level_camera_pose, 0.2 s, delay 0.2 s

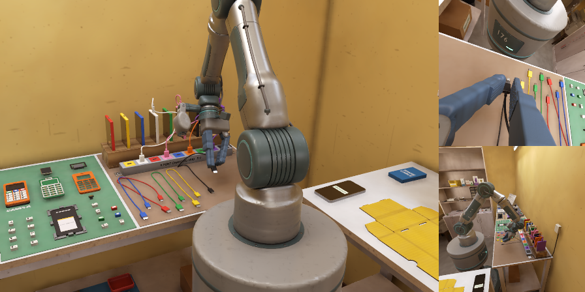R -7 540 1142, 9 76 -64, -90 -21 -38, 14. Base. Camera 622, 1 39 92, 100 -3 0
R498635535509576436410479462014 B500500500

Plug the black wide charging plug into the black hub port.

R500632548493589456411475462000
